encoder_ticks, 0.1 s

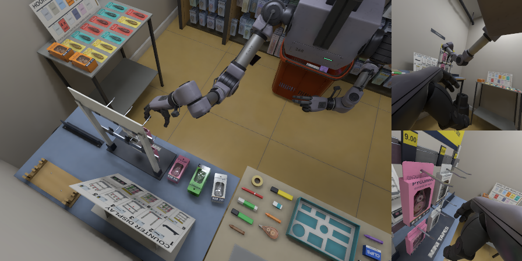R joints 45 13 80 -30 -99 72, 618 -482 227, 29 -8 -96, 6 -99 10, 66, tips 15 7 124, 24 87 126, 5 87 126, -11 40 66, -27 38 59. L joints -60 14 138 100 -60 -56, 80 38 53, -16 -87 -47, -76 41 -50, 63, tips 15 -8 124, 24 -86 126, 5 -86 125, -11 -40 66, -27 -38 59. Torso joints 428. Base. Camera 996 -101 1072, -43 -22 -88, -45 89 -1
2556,2194,2957,1709,920,2871,66,15,7,124,24,87,126,5,87,126,-11,40,66,-27,38,59,1363,2203,3620,3181,1361,1416,63,15,-8,124,24,-86,126,5,-86,125,-11,-40,66,-27,-38,59,428,0,0,2048

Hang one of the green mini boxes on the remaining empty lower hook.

2578,2156,2901,1656,886,2815,66,15,6,124,24,88,126,5,87,126,-12,41,65,-27,38,59,1363,2203,3620,3182,1362,1416,63,15,-8,124,24,-85,126,5,-86,125,-12,-40,66,-27,-38,59,428,0,0,2048
